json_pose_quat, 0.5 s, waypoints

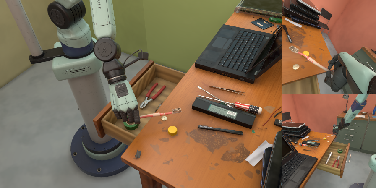R 197 -530 817, 7 -12 -99, 8 -99 12, 0, tips 18 36 106, 19 55 108, 6 45 63, -10 43 56, -22 41 51. Camera 173 -1063 1447, 7 71 -70, 98 -20 -10
{"arm": {"position": [0.197, -0.530, 0.817], "rotation": [0.060, 0.997, 0.040, 0.033], "gripper": 0.000, "thumb": [0.018, 0.036, 0.106], "index": [0.019, 0.055, 0.108], "middle": [0.006, 0.045, 0.063], "ring": [-0.010, 0.043, 0.056], "little": [-0.022, 0.041, 0.051]}}

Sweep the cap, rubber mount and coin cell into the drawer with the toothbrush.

{"arm": {"position": [0.161, -0.553, 0.807], "rotation": [0.066, 0.995, 0.069, 0.037], "thumb": [0.021, 0.055, 0.094], "index": [0.022, 0.038, 0.095], "ring": [-0.010, 0.042, 0.057]}}
